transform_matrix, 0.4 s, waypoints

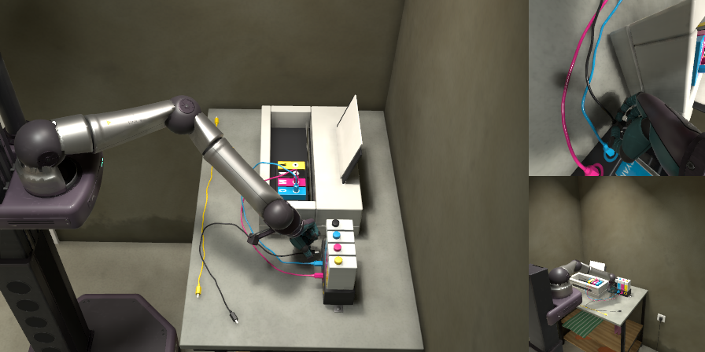R 705 0 30, 54 -34 -77, 0 91 -40, 3, tips 18 34 106, 20 57 108, 7 46 62, -10 44 55, -22 42 50. Base. Camera 563 -1030 1448, 1 69 -73, 100 -1 0
matrix: -0.844 0.002 0.537 0.705 -0.216 0.915 -0.342 0.000 -0.491 -0.405 -0.771 0.030; gripper: 0.003; thumb: 0.018 0.034 0.106; index: 0.020 0.057 0.108; middle: 0.007 0.046 0.062; ring: -0.010 0.044 0.055; little: -0.022 0.042 0.050
base: 0.000 0.000 0.000

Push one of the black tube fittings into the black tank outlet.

matrix: -0.844 0.002 0.537 0.711 -0.216 0.914 -0.342 0.000 -0.491 -0.405 -0.771 0.032; gripper: 0.000; thumb: 0.019 0.045 0.100; index: 0.021 0.048 0.102; ring: -0.010 0.043 0.056
base: 0.001 0.000 0.000
